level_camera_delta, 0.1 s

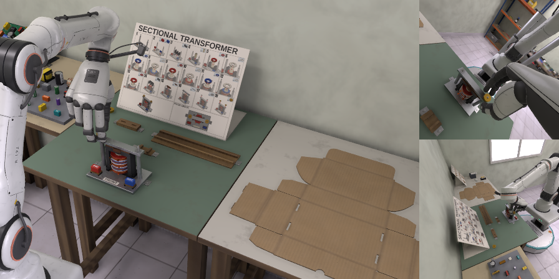R -264 769 1085, -1 100 0, -12 0 -99, 30, tips 21 41 176, 34 92 178, 9 93 178, -14 57 94, -31 55 84. Base. Camera 899, 3 58 81, 100 -5 0

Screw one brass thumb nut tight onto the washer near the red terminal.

R500500500500500500491t500505500i500496500m500497500r500500500l500500500
